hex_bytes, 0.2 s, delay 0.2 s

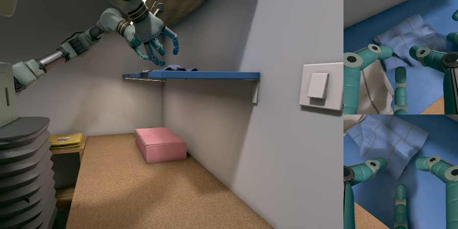R -20 -74 751, 47 66 59, 47 38 -80, 45, tips 0 -31 147, 27 15 147, -27 15 147. L -59 -101 883, 81 54 -22, 3 -42 -91, 30, tips 0 22 146, 19 -11 146, -20 -12 146. Base. Camera 385, 0 17 99, 100 -1 0

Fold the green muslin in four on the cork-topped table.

8067917D97C07EC815A7B8008008008008008008008008007BF7F47888058127F9CB1800800800800800800800800800800800800
